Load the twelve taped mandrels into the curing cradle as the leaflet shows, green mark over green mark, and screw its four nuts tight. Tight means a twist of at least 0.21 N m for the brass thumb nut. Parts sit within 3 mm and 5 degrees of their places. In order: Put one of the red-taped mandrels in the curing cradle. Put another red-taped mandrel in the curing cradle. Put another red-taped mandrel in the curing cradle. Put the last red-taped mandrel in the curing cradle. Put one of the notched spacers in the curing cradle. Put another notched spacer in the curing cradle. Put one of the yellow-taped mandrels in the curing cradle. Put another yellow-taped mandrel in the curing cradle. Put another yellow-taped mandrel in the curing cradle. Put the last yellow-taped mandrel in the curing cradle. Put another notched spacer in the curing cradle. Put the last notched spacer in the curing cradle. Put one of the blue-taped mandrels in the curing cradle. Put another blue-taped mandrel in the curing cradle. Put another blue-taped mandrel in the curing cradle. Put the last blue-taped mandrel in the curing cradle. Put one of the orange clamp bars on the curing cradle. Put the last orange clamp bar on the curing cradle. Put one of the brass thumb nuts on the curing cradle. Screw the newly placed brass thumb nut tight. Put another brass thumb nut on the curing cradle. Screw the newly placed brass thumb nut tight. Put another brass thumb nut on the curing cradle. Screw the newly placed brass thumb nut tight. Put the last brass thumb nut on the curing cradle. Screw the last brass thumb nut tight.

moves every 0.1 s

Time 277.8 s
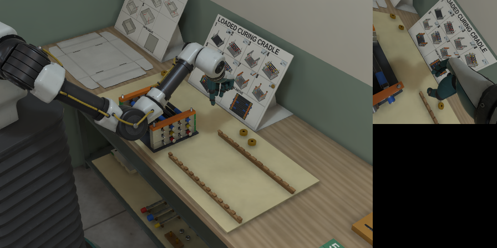C536 R525747624499600500542500591041t515518624i524574626m507574626r490541566l478539559e455726560

R524504495500518499500
R524505495500519499500
R523508495500519499500
R522510496500519500500
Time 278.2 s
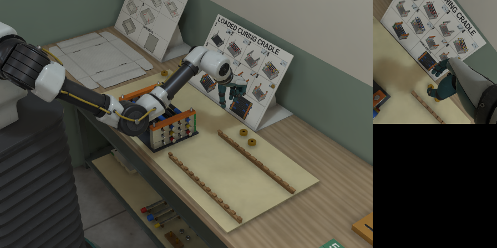C536 R535750622500600500564500577041t515518624i524574626m507574626r490541566l478539559e455724563

R522513496500519500500
R521517496499519499500
R519522496499518499500
R515526497500518499500
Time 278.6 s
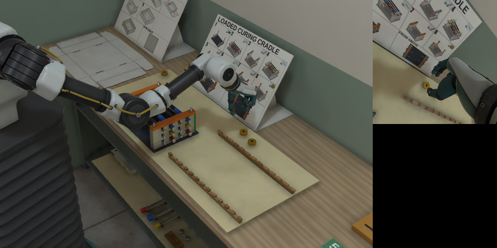C536 R545758620499600500582501557041t515518624i524574626m507574626r490541566l478539559e456721569

R510528498500517499500
R505527499500514499500
R502521499500510499500
R500516499500508499500
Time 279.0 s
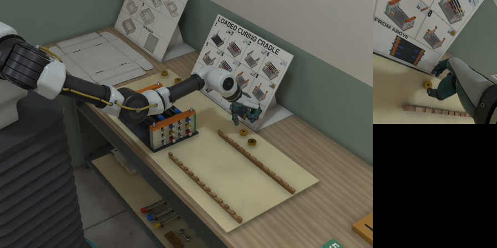C536 R549769620500600500592500539041t515518624i524574626m507574626r490541566l478539559e455720573

R499508500
R498502500
hold
hold
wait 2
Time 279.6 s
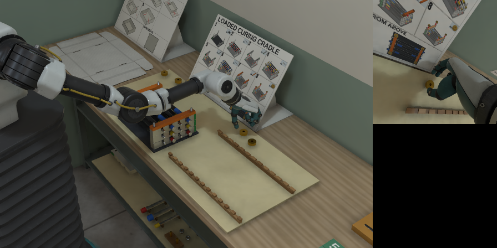C536 R549772620500600500593500536041t515518624i524574626m507574626r490541566l478539559e454721574

hold
hold
hold
R499497499
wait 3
R498500496
R498502493499501500500
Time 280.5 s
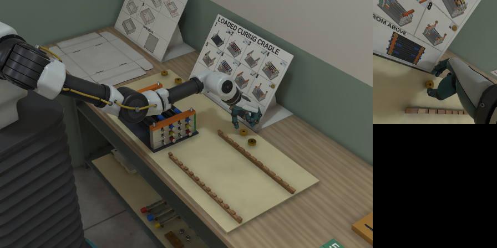C536 R549772619500600500593500536041t515518624i524574626m507574626r490541566l478539559e454721574

R498507493
R499510497500500500500
R499512499
R498509501
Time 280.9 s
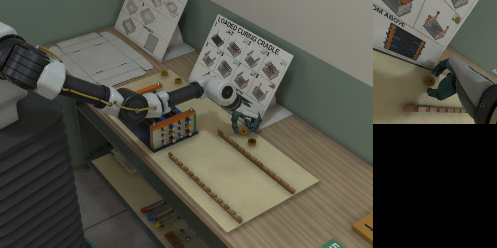C536 R549777617500600500594500535041t515518624i524574626m507574626r490541566l478539559e454721574

R498506500
R498502500
hold
R498498500
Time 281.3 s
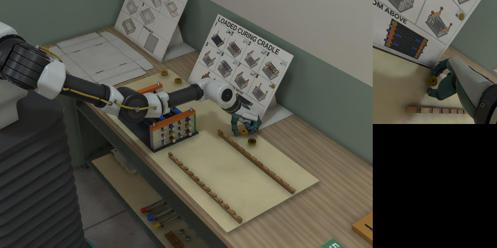C536 R549779618500600500594500535041t515518624i524574626m507574626r490541566l478539559e454721574

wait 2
Rt500513500i500488500m500487500
hold
Rt500503499i500498499m500498499
Rt501505498i499499499m499500498r500500498
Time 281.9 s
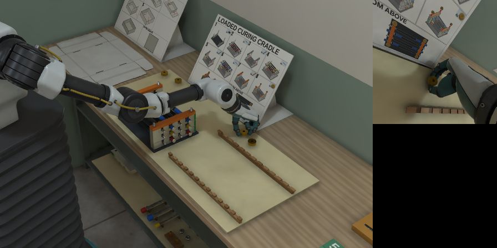C536 R549779618500600500594500535025t514526625i524566626m507566626r490541566l478539559e454721574

Rt501511496i499496498m499497497r500500497l500500497
Rt502514497i499493499m500494498l501500497
Rr500500497
Rt501511498r500500497l501501498
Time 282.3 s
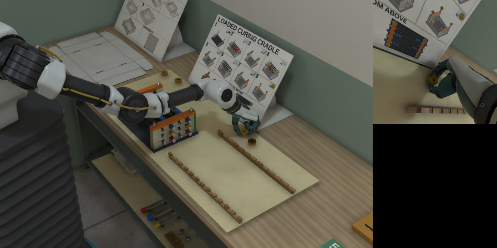C536 R549779618500600500594500535023t515529624i523567625m506566624r490540563l479539556e454721574

Ri499493498m500494498l500501498
Rr500500497l500500498
Rl500500498
R499494499t500512497r500500497l500501498
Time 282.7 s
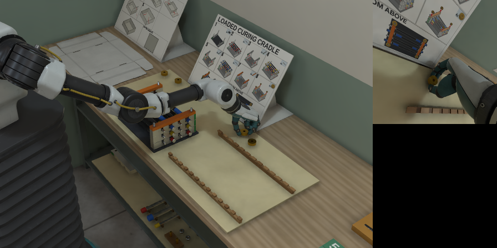C536 R549779618500600500594500535023t515528624i523566625m507565624r491540560l479540554e454721574

R498486499
R497476500500499500500
R496466500500498500500r499501498l500501498
R492458500500496500500
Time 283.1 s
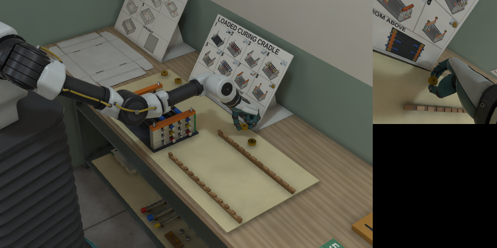C536 R548771617500600500593500537022t515528624i523566625m507566624r490541558l478541552e454722572

R486452500500495500500
R477451501500494501500m499495499r500502499
R467456502500493501500
R457466502500492501500
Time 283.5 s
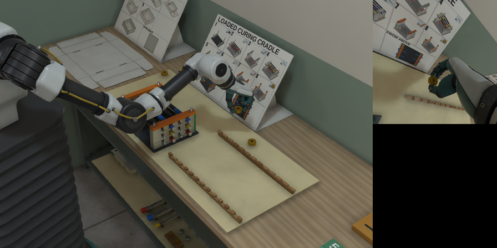C536 R540752618500600500590500544022t514528624i523566625m506566625r490543556l478542551e453726567

R449479502500492501500
R445489503500493501500
R444496503500493501500
R448499503500494501500
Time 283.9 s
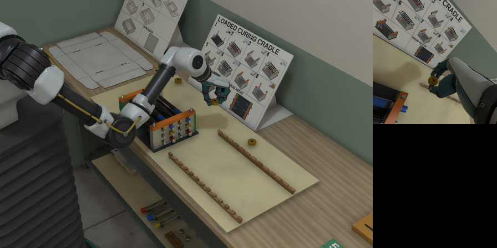C536 R519747618500600500585500553022t514528624i523566625m506566625r490543556l478542551e444736560

R453502502500495501500
R463504502500497501500
R473507502500498501500
R484505501
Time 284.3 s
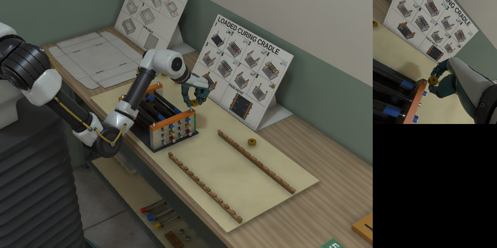C536 R504749619500600500582500557022t514528624i523566625m506566625r490543556l478542551e434742559

R493502500499499500500
hold
hold
hold
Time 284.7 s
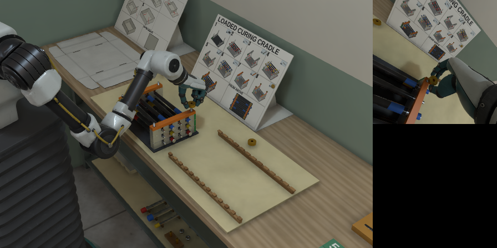C536 R502750619500600499582501558022t514528624i523566625m506566625r490543556l478542551e433743559

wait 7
R499500502501500500500
R499501504
R499502505
R499502503
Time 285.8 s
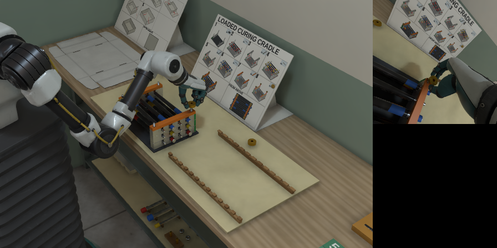C536 R502751620500600500582500558022t514528624i523566625m506566625r490543556l478542551e432743560

R498503501
R498504500
R499504500
R499505500
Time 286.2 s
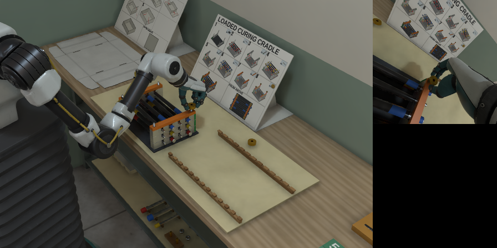C536 R502753620500600500582500558022t514528624i523566625m506565625r490543556l478542551e431744560

R499503501
R499501501
hold
hold
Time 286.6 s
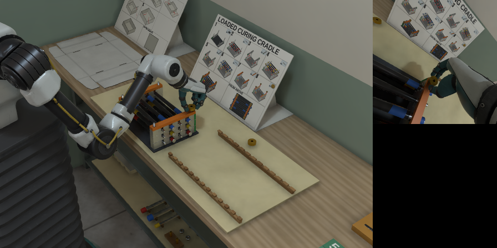C536 R502754620500600500582500558022t514528624i523566625m505565625r490543556l478542551e431744560

R499499501500507500500
R499498501500517500500
R499498501500530500500
R499499501500539500500
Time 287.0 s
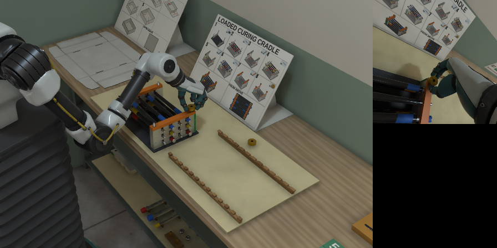C536 R502754620499600501595500532022t513528624i523565625m505565625r490543556l478542551e427744565

R499499501500544500500
R499498500500543500500
R499498500499528499500
R499498500499511499500
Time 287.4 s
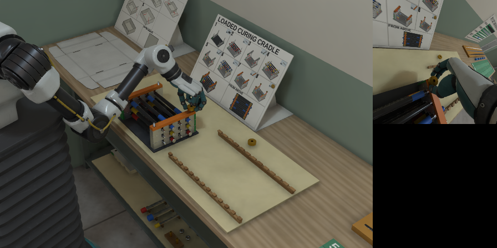C536 R502754621500600501599500485022t513528624i523565625m505565625r490543556l478542551e423742577

R499498500t504513496i500495499m501495498
hold
Rt503510497i499497499m500496498
Rt500503500i499499500m499499500
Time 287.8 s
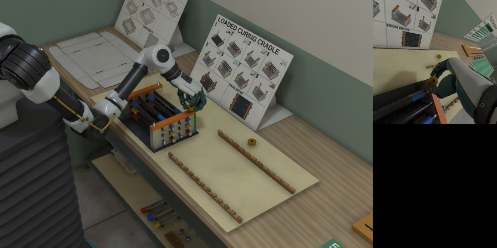C536 R502754621500600501599500484023t514528624i524566625m506565624r490543556l478542551e423741578

Rt499499500i499501500m499501500
Rt499497500i500503500m500503500
Rt500496500i500505500m500505500
Rt502495500i500506500m500506500r500498504l500498504
Ri500503500r500499504l500499503
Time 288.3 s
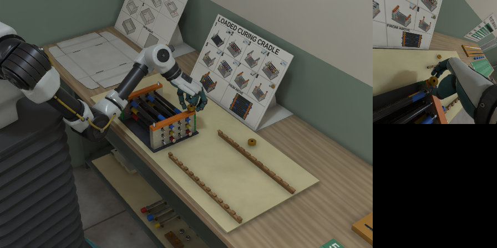C536 R502754621500600501599500484032t513523624i523571625m506570625r490542557l478541551e423741578

Rt502498500m501502500r500498507l501498506
R499498498l500500503
R504498489500499500500r500500503l500500503
R509497483500498500500r500500502l500500502
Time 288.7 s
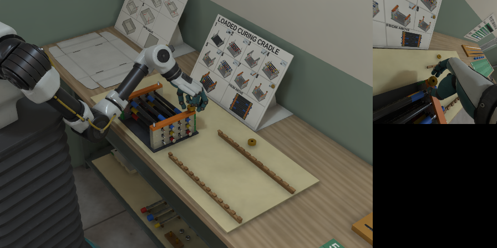C536 R503754619500600500599500484036t515521624i523572625m506572625r490541563l478540557e424742577

R510496503500498500500i500501500r500500502
R506497530500497500500
R497497542500497500500t503504500r500500502l500500501
R489498534500497499500t507509500
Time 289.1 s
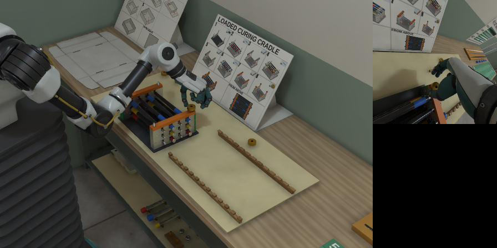C536 R505753626500600500599500488039t514518624i523573625m506572625r490541565l478540558e425738582

R482499510500497500500t502504500
R480499485500497500500t500501500l501499501
R484498465501497500500
R492498456501497500500
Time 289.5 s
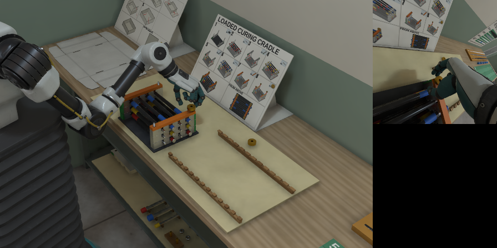C536 R499753624500600501600500493039t515522624i523573625m508579626r490541566l479539560e420742579

R501500456499498500500m498493499
R509500468499498500500i499493500
R515498493500497500500
R517498516500497500500i500499500
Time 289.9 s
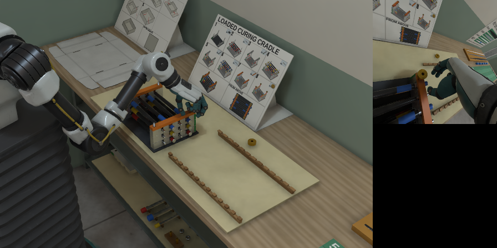C536 R503754611500600501600500497035t515522624i524572625m506572625r490541566l479539560e425745567

R512498536499497500500m500501500
R504498545499497500500
R492497542501497500500
R486498530501498499500t508508500
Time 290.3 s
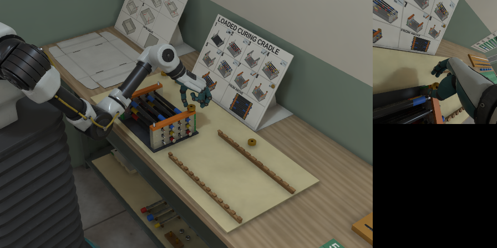C536 R505754627500600500600500501038t513519625i524572625m506573625r490541566l479539560e425739580

R481499506500498499500t502503500
R482498483500497500500t500501500
R488498464501497500500t499500500
R498499455501497500500
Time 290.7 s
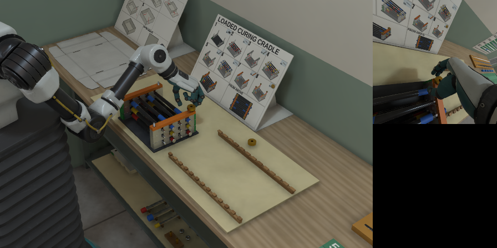C536 R499753624500600501600499505038t515522624i524572625m507579626r490541566l479539560e420743576

R507500457499498500500t500499500m499493499
R513500469499498501500
R516498495500497500500
R514498518500497500500
